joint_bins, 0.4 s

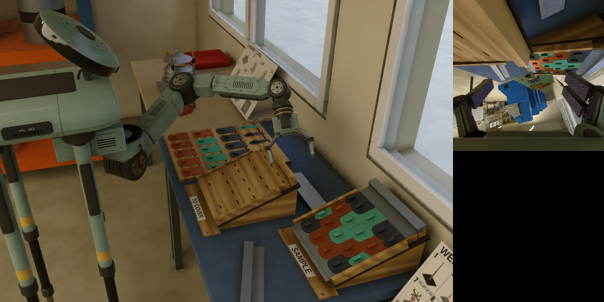R joints -43 114 87 86 27 69 -101, 739 -202 192, -12 -71 -70, 91 -36 22, 120. Torso joints 576. Base. Camera 118 -1282 942, 29 81 -50, 94 -34 0

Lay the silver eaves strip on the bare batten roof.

153 136 132 107 188 184 70 255 128 128 128 128
